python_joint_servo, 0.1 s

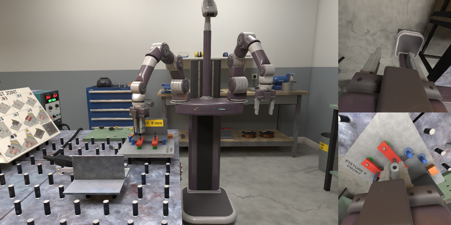R joints 32 24 30 88 0 38 -2, 408 -407 156, 0 -1 -100, -50 -87 1, 23. L joints 15 -15 47 106 0 43 -17, 329 262 231, -1 0 -100, -3 -100 0, 65. Torso joints 687. Base. Camera 1570 -211 481, -98 -3 -19, -3 100 -2
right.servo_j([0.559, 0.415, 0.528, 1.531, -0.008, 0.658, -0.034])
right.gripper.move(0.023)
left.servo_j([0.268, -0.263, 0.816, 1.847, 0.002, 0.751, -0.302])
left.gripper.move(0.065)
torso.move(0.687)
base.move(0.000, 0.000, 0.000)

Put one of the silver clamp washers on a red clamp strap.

right.servo_j([0.558, 0.442, 0.543, 1.523, -0.009, 0.623, -0.033])
right.gripper.move(0.014)
